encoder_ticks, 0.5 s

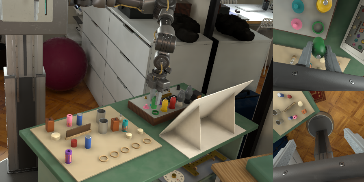R joints 130 11 -86 112 -84 41 -165, 383 -53 509, 0 0 -100, 0 -100 0, 110. L joints 90 72 -116 98 -64 -3 45, 411 542 127, 0 0 -100, 94 34 0, 28. Torso joints 894. Base. Camera 1734 -133 925, -82 36 -46, 34 93 12
3530,2170,1069,3326,1095,2512,175,110,3069,2867,732,3159,1315,2010,2559,28,894,0,0,2048

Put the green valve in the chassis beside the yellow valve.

3530,2170,1070,3328,1095,2512,177,110,3019,2886,722,3127,1373,2004,2509,0,894,0,0,2048
